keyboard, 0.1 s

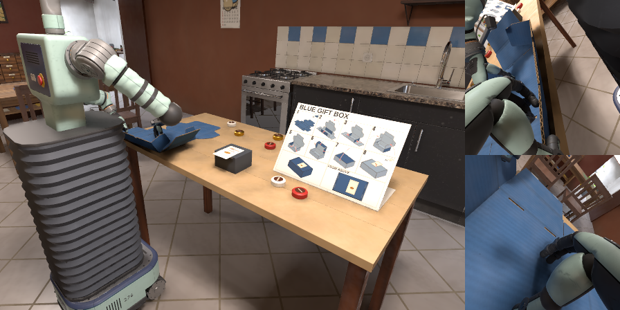R -381 530 1403, -1 100 3, -59 -3 81, 70, tips 13 -2 105, 18 80 105, 3 81 105. L -579 506 1394, 0 100 0, -93 0 36, 29, tips 13 -11 91, 13 -68 92, 5 -37 62. Base. Camera 545, 0 41 91, 100 -1 0

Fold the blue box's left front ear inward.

R> x15 L> d2 r2 w2 e4 x1
